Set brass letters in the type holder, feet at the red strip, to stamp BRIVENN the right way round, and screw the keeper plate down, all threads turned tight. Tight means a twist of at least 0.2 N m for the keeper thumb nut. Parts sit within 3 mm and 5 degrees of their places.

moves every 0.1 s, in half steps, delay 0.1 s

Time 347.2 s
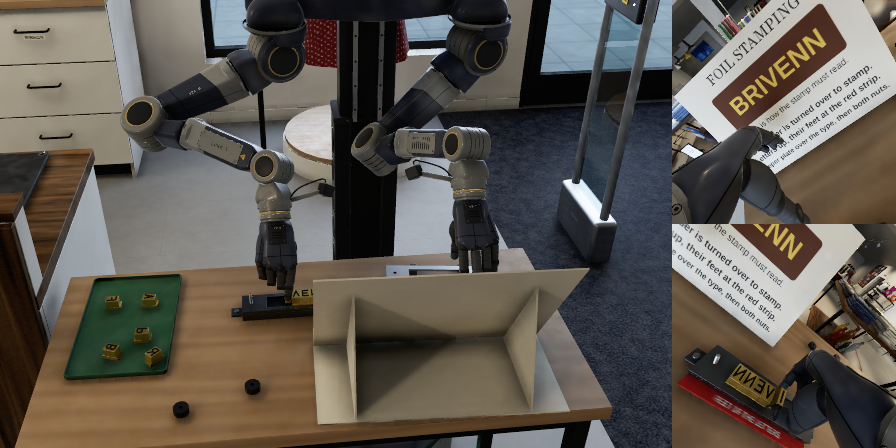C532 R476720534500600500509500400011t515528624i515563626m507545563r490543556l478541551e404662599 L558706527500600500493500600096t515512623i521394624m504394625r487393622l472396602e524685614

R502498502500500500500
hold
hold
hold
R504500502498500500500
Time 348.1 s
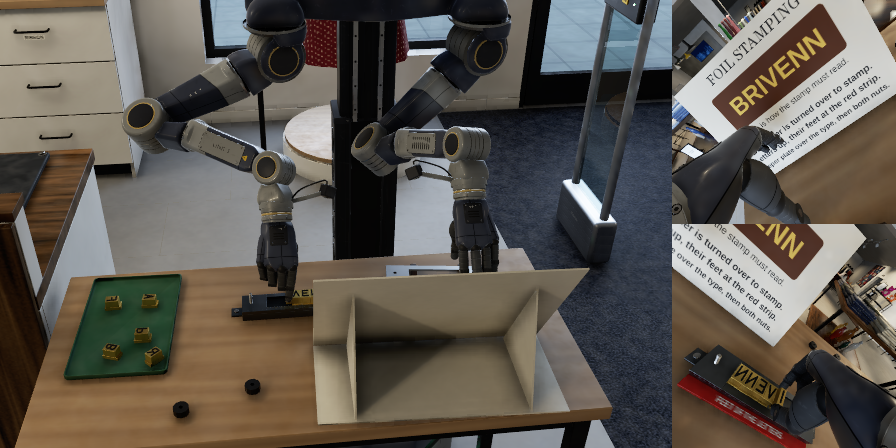C532 R476721534500600500508500400011t515528624i515563626m507545563r490543556l478541551e405663599 L558706527500600500493500600096t515512623i521394624m504394625r487393622l472396602e524685614

R502504502
R504504502
hold
R502502502
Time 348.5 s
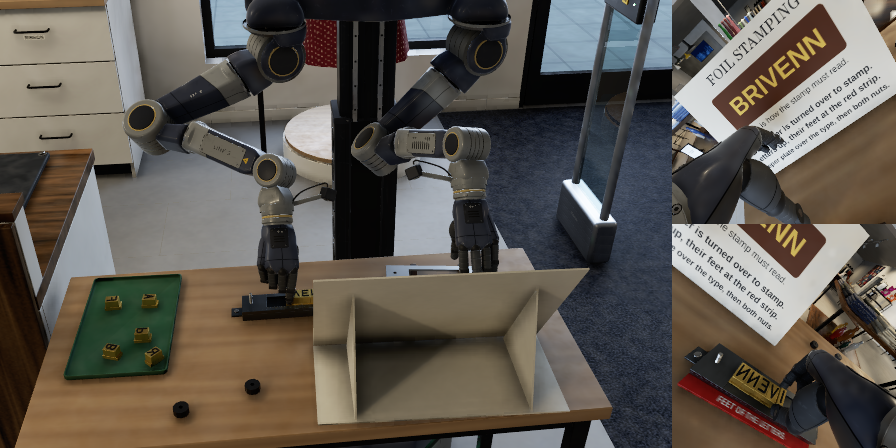C532 R476723534499600500508500400011t515528624i515563626m507545563r490543556l478541551e405664599 L558706527500600500493500600096t515512623i521394624m504394625r487393622l472396602e524685614

R502502502
R502502502
hold
hold
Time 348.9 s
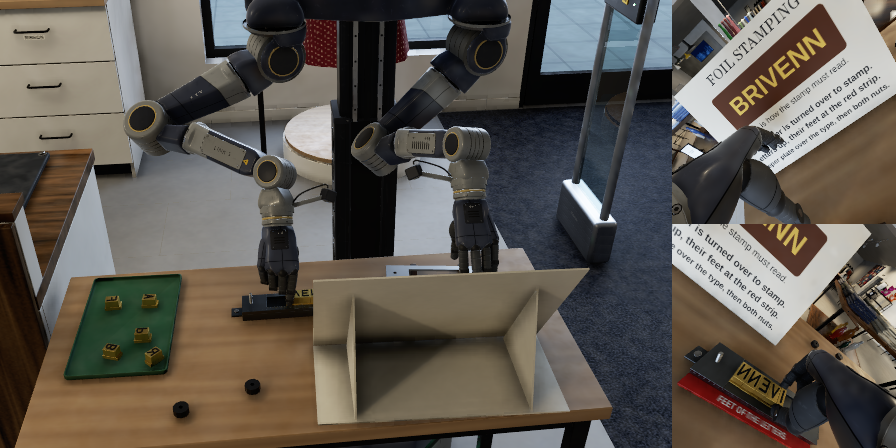C532 R476723534500600500508500400011t515528624i515563626m507545563r490543556l478541551e405664599 L558706527500600500493500600096t515512623i521394624m504394625r487393622l472396602e524685614

hold
Rt501508498i501492498
Rt500499500i500499500
Rt500498500i500501500
Rt500497500i500503500
Rt500497500i500504500
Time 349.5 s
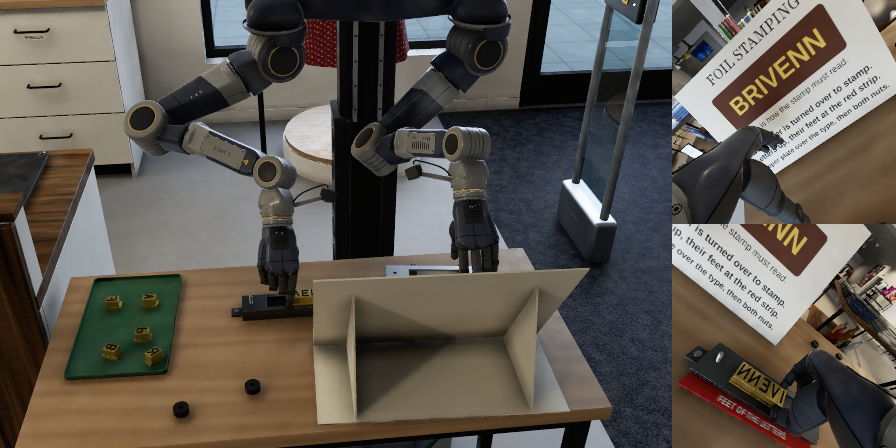C532 R476723534500600500508500400013t515526624i515563626m507545563r490543556l478541551e405664599 L558706527500600500493500600096t515512623i521394624m504394625r487393622l472396602e524685614

Rt500495500i500507500m500500502r500499502l500499502
Rt500498500m500499507r500496503l501497503
Rm500499509r500499505l500498505
Ri500501500m500499507r500499503
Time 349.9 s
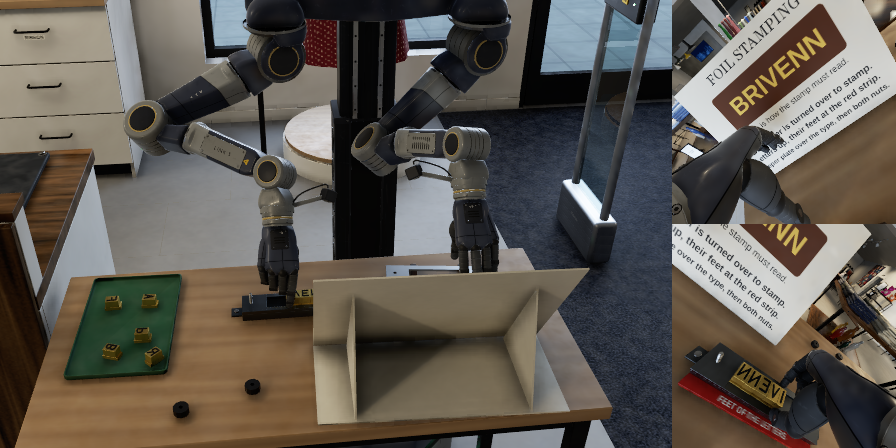C532 R476723534500600500508500400021t514522624i515570626m507544565r490541558l478540553e405664599 L558706527500600500493500600096t515512623i521394624m504394625r487393622l472396602e524685614

Rm500500505r500501505l500500502
Rl501500502
Rr500501503
Rr500500502l501500502
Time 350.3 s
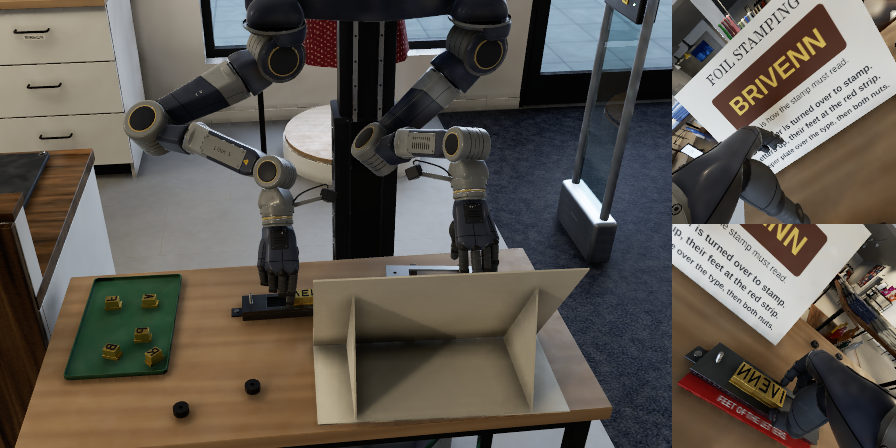C532 R476723534500600500508500400020t514522624i515572626m507543573r490541563l478539556e405664599 L558706527500600500493500600096t515512623i521394624m504394625r487393622l472396602e524685614

Rl500500502
hold
R502492502r500499501
R502482502
R498464500
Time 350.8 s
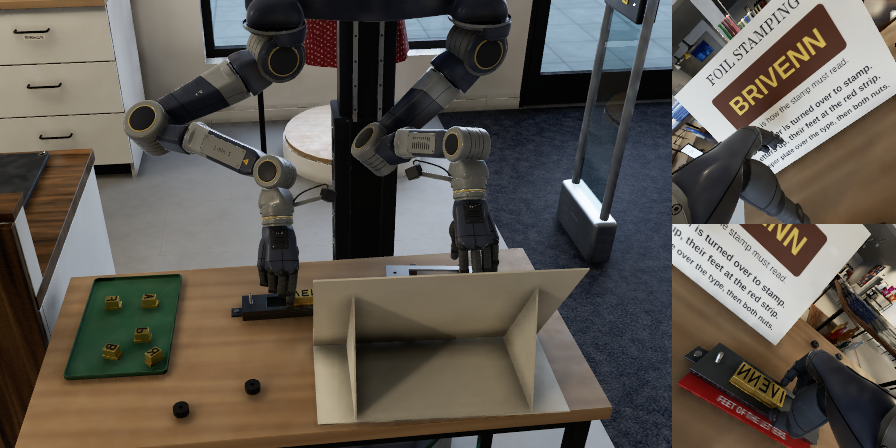C532 R476723534500600500508500400020t514522624i515572626m507544574r490541565l478539559e405664599 L558706527500600500493500600096t515512623i521394624m504394625r487393622l472396602e524685614

R490444494500504500500
R470438484500512500500e486464494
R446448469500522500500e484464502
R427466455500530500500e488476510
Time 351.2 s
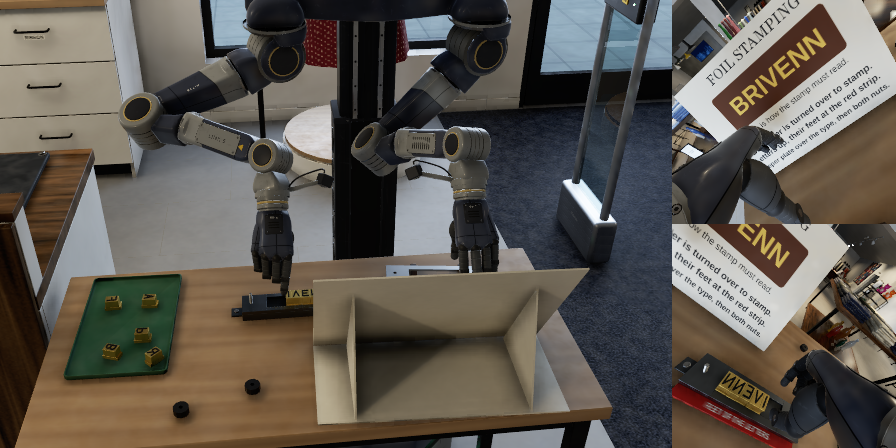C532 R473712532500600500504500400020t514522624i515572626m507544574r490540566l478539559e403658598 L558706527500600500493500600096t515512623i521394624m504394625r487393622l472396602e524685614

R413484445500534500500e492486510
R405494443500536500500e496492506
R403496441500538500500e498496500
R403498441500540500500e500496492
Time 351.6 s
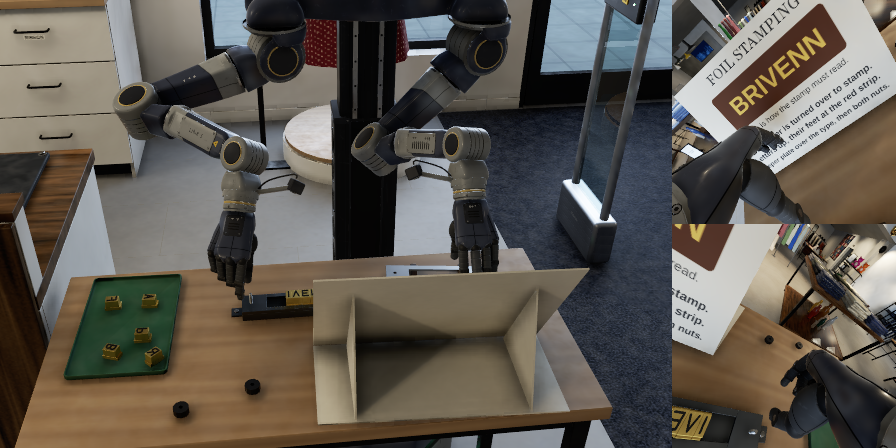C532 R454708521500600500479500402020t514522624i515572626m507544574r490540566l478539559e401655600 L558706527500600500493500600096t515512623i521394624m504394625r487393622l472396602e524685614

R403498441500538500500e504496482
R405502441498538500500e506498478
R407508443498538502500e510502470
R421520453498532502500e512508470
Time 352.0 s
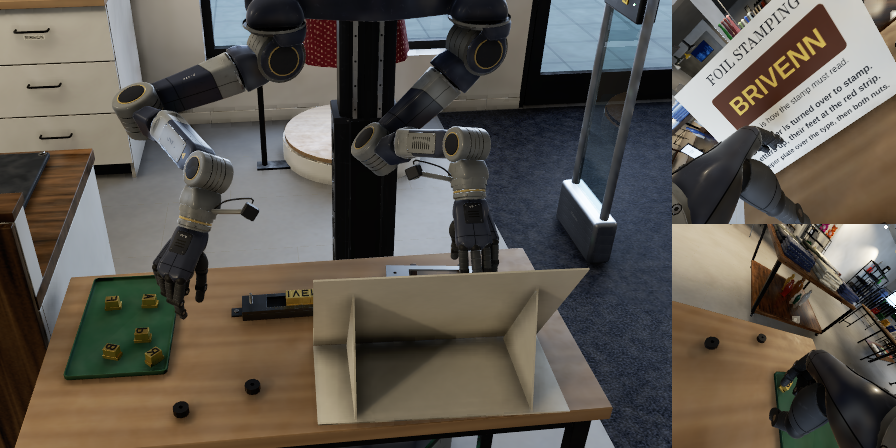C532 R432708507501600500451501413020t514522624i515572626m507544574r490540566l478539559e402654597 L558706527500600500493500600096t515512623i521394624m504394625r487393622l472396602e524685614

R442538465498524502500e514516476
R464546480500514502500
R486542494500506502500
R498532500
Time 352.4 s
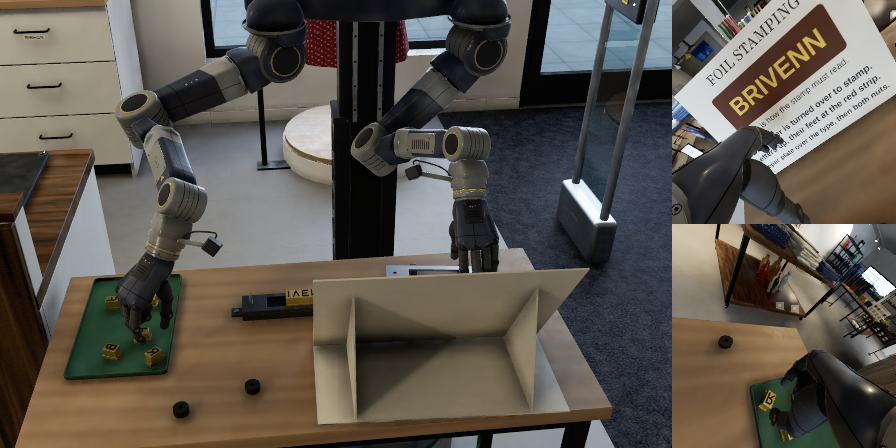C532 R418716498501600501435501424020t514522624i515572626m507544574r490540566l478539559e405656592 L558705527500600500493500600096t515512623i521394624m504394625r487393622l472396602e524685614

R502518502
hold
R502500502
hold
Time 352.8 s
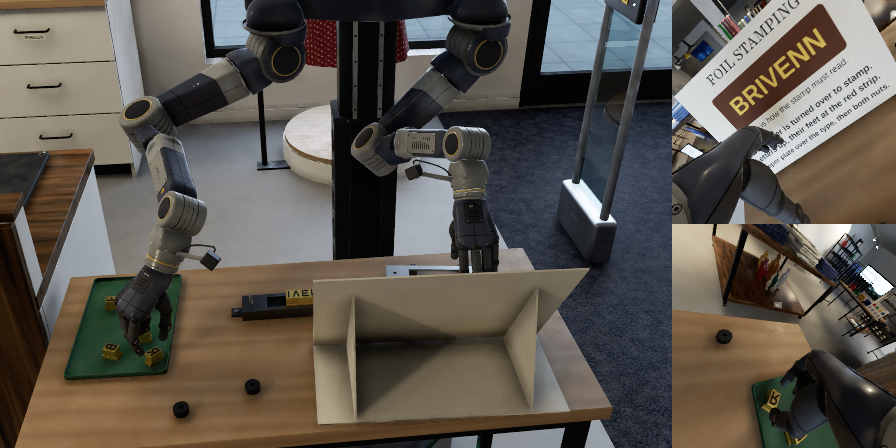C532 R417721498500600500435500424020t514522624i515572626m507544574r490540566l478539559e406659592 L558705527500600500493500600096t515512623i521394624m504394625r487393622l472396602e524685614

hold
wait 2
R504512502
R504524502498502500500
R502524502
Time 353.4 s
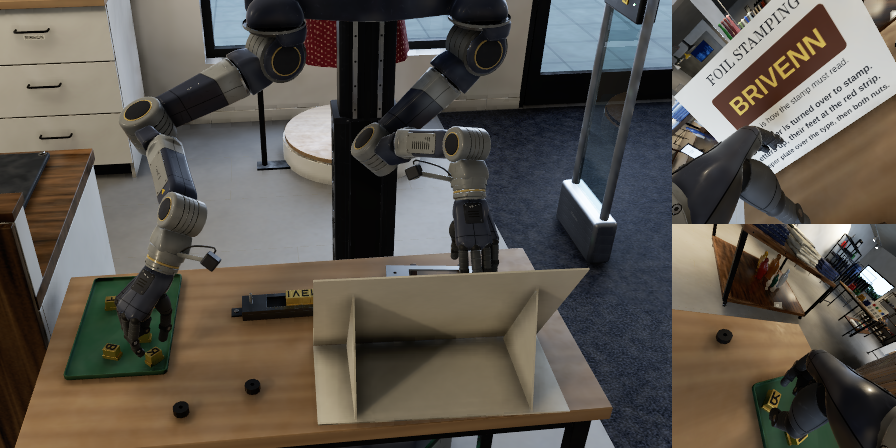C532 R417722498500600500435500424020t514522624i515572626m507544574r490540566l478539559e406660592 L558706527500600500493500600096t515512623i521394624m504394625r487393622l472396602e524685614

R502518502
R502510502500500500500
Re500494496
hold
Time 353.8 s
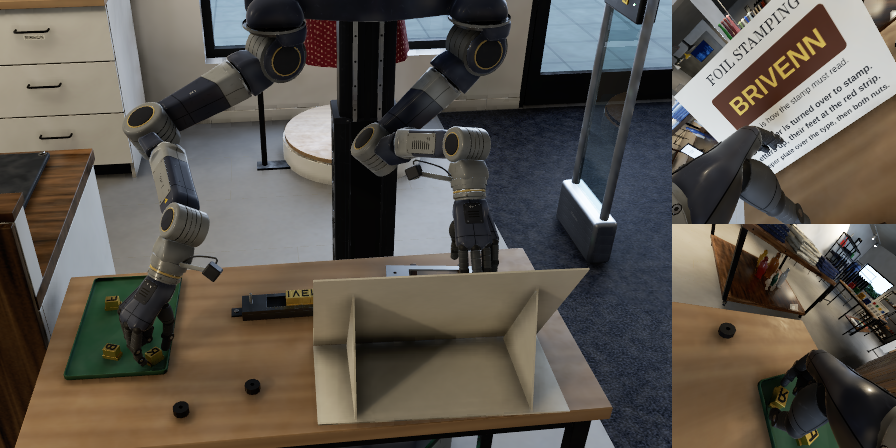C532 R417726498500600500434500425020t514522624i515572626m507544574r490540566l478539559e407662592 L558706527500600500493500600096t515512623i521394624m504394625r487393622l472396602e524685614

hold
Rt501504500i500494499
Rt501505500i500493499
Ri500494500
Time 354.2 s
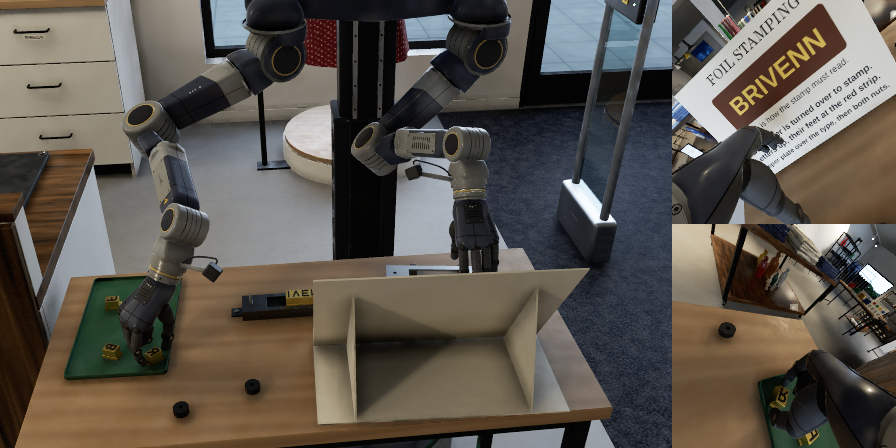C532 R417727498500600500434500425019t515523624i515570626m507544574r490540566l478539559e407661592 L558706527500600500493500600096t515512623i521394624m504394625r487393622l472396602e524685614

Rt500504500i500496500
Rt500504500i500496500
Rt499500500i500498500
Rt500505498i501493498r500500499
Rt501510497i502488496m500500497r500500497l501501498
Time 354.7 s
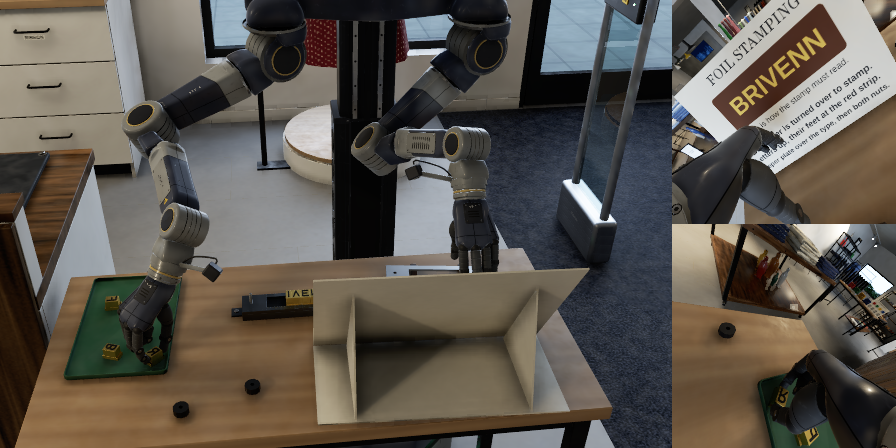C532 R417726498500600500434500425012t515527625i515565626m507544574r490540566l478539559e407661592 L558706527500600500493500600096t515512623i521394624m504394625r487393622l472396602e524685614

Rt501514496i502486495
Rm500500497r500500497l501501497
Rt502514496m500500497r500500497
Rm500500497l500500498
Ri502488497m500500497r500500497l500500498
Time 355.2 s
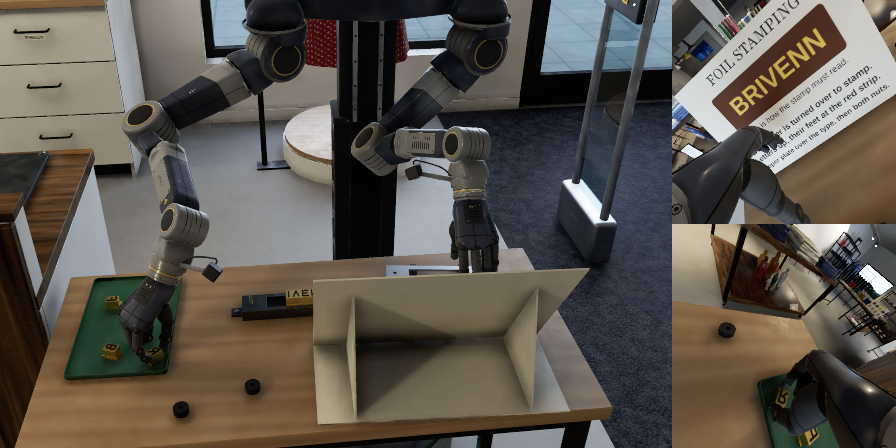C532 R417727498500600500434500425011t515528624i515563625m507544570r490540562l479540556e407661592 L558706527500600500493500600096t515512623i521394624m504394625r487393622l472396602e524685614

R502496502
R502484502t501513497m500500497r500501497l500501498
R502468502
R504444504500494500500i502487496m500500497r500501498l500501498
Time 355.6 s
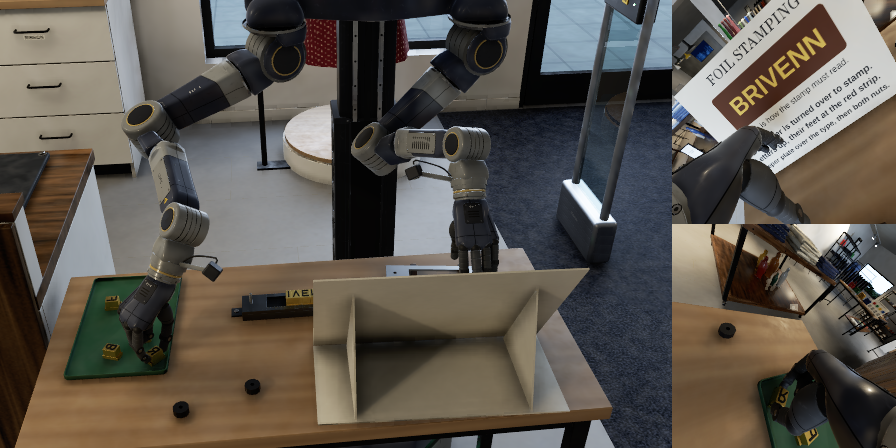C532 R417725498500600499434500425010t516529624i515563625m507544567r490540559l479540554e407661592 L558706527500600500493500600096t515512623i521394624m504394625r487393622l472396602e524685614

R508426508500484500500e480464510
R518428514500464500500m500501498r499501498l500501498e476460522
R530446522500442500500e476464536
R538468526500426500500e477472546
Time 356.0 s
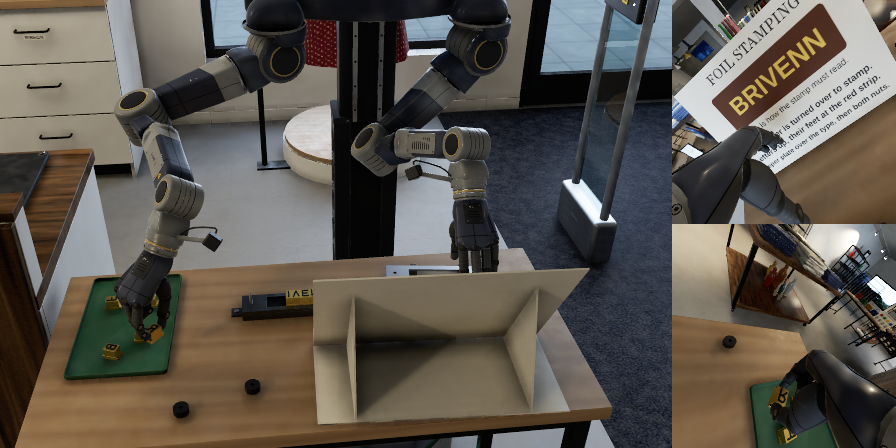C532 R419712499500600500446500416010t516529624i515563625m507544564r490541557l478541552e403654595 L558706527500600500493500600096t515512623i521394624m504394625r487393622l472396602e524685614

R542484531500416500500e481478546
R544494531500414498500e486476534
R542496529500416498500e492480518
R540498526500418498500e498498508
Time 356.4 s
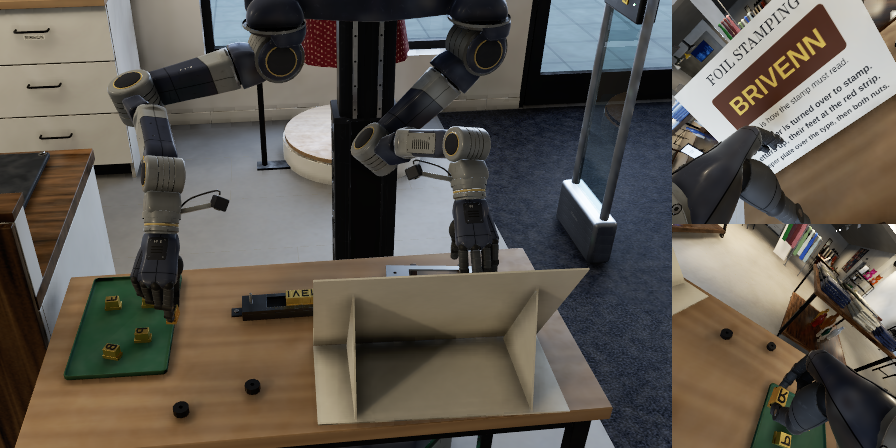C532 R428708505500600500503500400011t516529624i515563625m507545563r490542556l478542551e398648604 L558705527500600500493500600096t515512623i521394624m504394625r487393622l472396602e524685614

R540498526500418498500
R544500529500416498500
R546500529500412500500
R546500531500410500500e517516454
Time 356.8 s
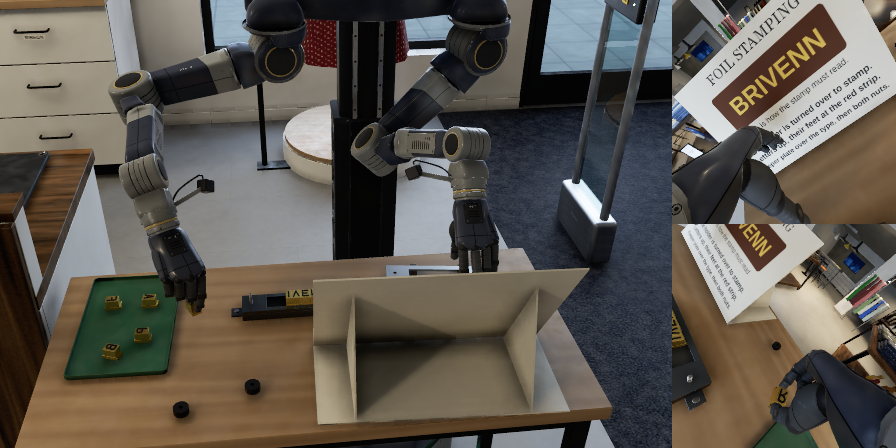C532 R435707510500600501555500417011t516529624i515563625m507545563r490542556l478542551e399651604 L558706527500600500493500600096t515512623i521394624m504394625r487393622l472396602e524685614

R546498531500408498500e517502444
R546498531502410498500e521498436
R546498531502410500500e525494432
R546498533500410500500e529492430
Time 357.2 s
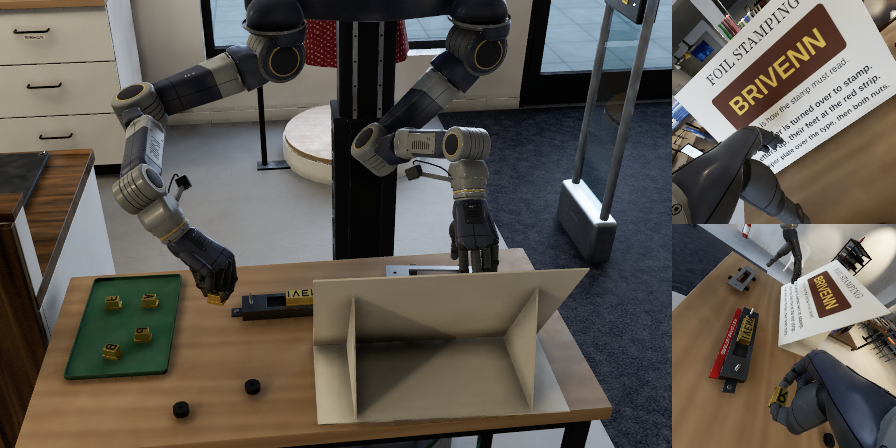C532 R445708516500600500596500471011t516529624i515563625m507545563r490542556l478542551e402652593 L558706527500600500493500600096t515512623i521394624m504394625r487393622l472396602e524685614

R546500533500410500500e533490430
R544500531500410502500e535474428
R544498531502410502500e541474429
R546496531502410500500e545482435
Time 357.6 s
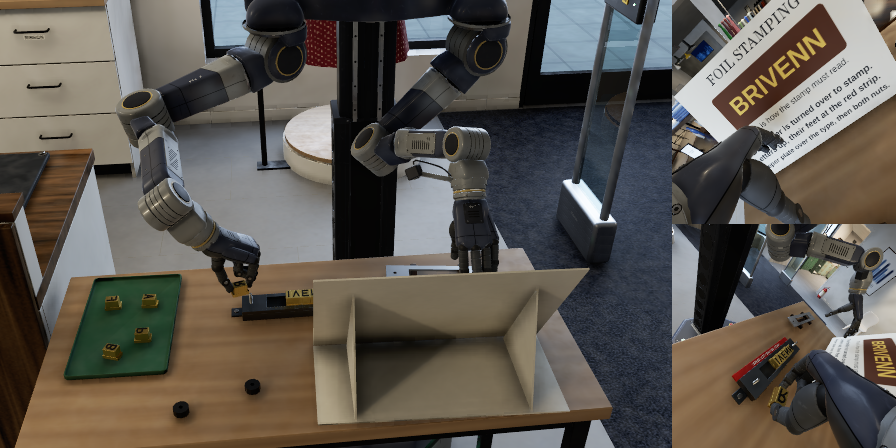C532 R455708523500600500592500539011t516529624i515563625m507545563r490542556l478542551e409649579 L558706527500600500493500600096t515512623i521394624m504394625r487393622l472396602e524685614

R546498531500412500500e547484439
R544502531500412500500e547486447
R544506531500412500500e551472445
R538520526500426502500e547476455
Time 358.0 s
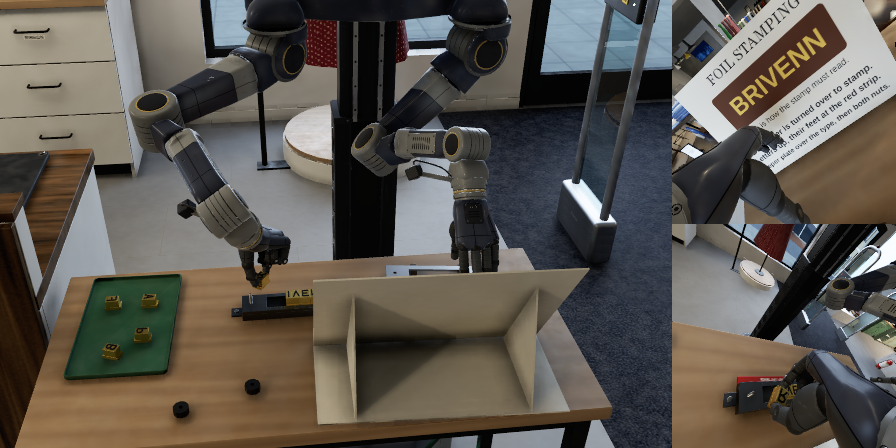C532 R465708530500600500539500592011t516529624i515563625m507545563r490542556l478542551e418645566 L558706527500600500493500600096t515512623i521394624m504394625r487393622l472396602e524685614

R528536520500446502500e538498468
R518546514500466500500
R510544508500482500500
R504532504
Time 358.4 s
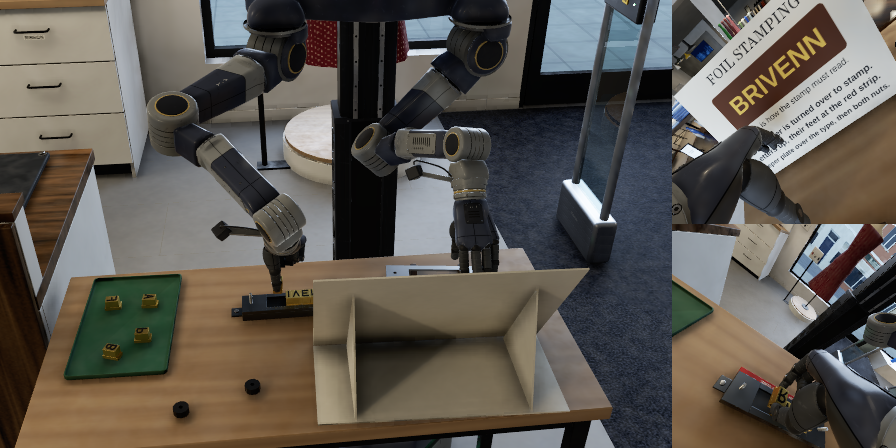C532 R471715534499600500496500600011t516529624i515563625m507545563r490542556l478542551e426644559 L558706527500600500493500600096t515512623i521394624m504394625r487393622l472396602e524685614

R502518504500498500500
hold
R502500502
hold
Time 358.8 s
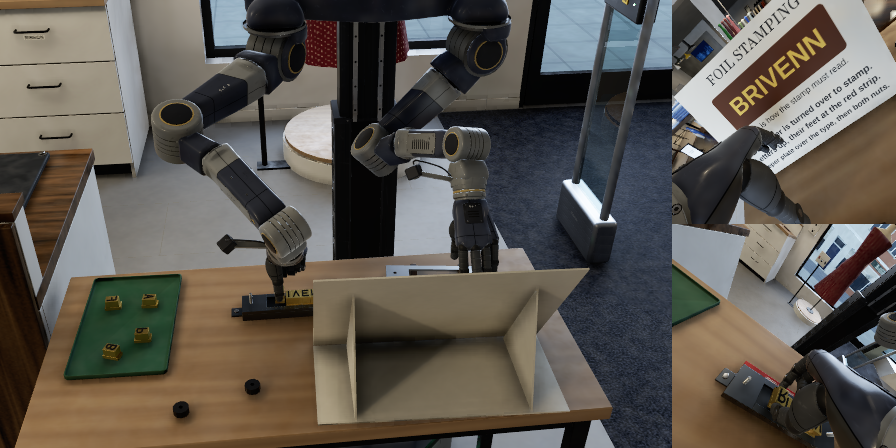C532 R472720535499600500492500600011t516529624i515563625m507545563r490542556l478542551e428647559 L558705527500600500493500600096t515512623i521394624m504394625r487393622l472396602e524685614

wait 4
R502498502
R504500500500500498500
hold
R502502502
R502504502
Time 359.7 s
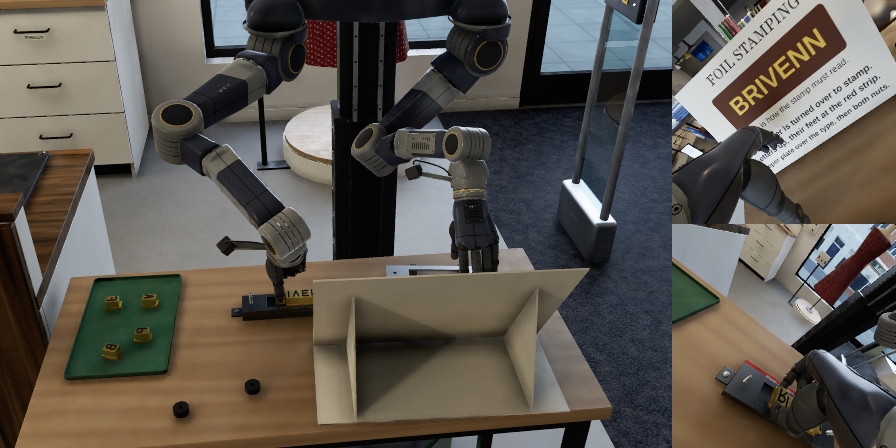C532 R472721534500600500492500600011t516529624i515563625m507545563r490542556l478542551e428647559 L558706527500600500493500600096t515512623i521394624m504394625r487393622l472396602e524685614

R502506502
R504504502
R504502502
R504502502
